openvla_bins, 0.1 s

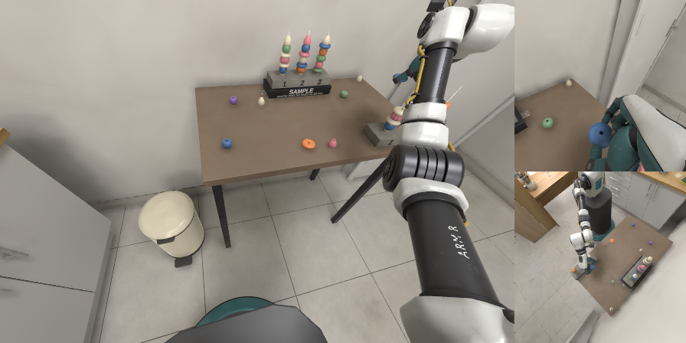R 443 -289 589, -34 27 90, 76 -48 43, 21, tips 17 21 107, 17 71 107, 6 45 63, -10 41 57, -22 41 51. Base. Head -14 37. Camera 409, 6 -61 -79

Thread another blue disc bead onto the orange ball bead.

144 130 117 128 128 128 17 128 128 128 128 128 128 128 128 128 128 128 128 128 128 128 128 128 128 128 128
